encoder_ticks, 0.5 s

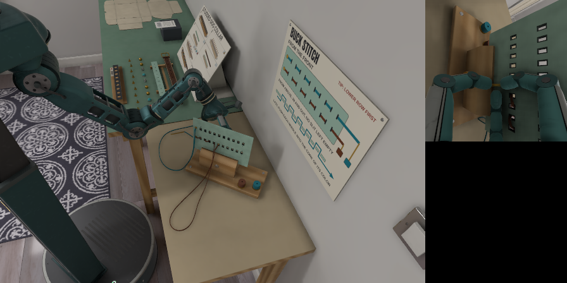R joints 32 33 96 -27 -96 122, 401 -400 123, -49 -65 -58, -85 21 48, 16, tips 0 -17 136, 14 8 137, -14 8 136. Torso joints 581. Base. Camera -194 -753 889, 56 37 -74, 59 -81 4
2412,2427,3144,1741,956,3437,16,0,-17,136,14,8,137,-14,8,136,581,0,0,2048

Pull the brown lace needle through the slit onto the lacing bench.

2422,2421,3142,1748,967,3435,8,0,-12,136,10,5,137,-10,6,136,581,0,0,2048
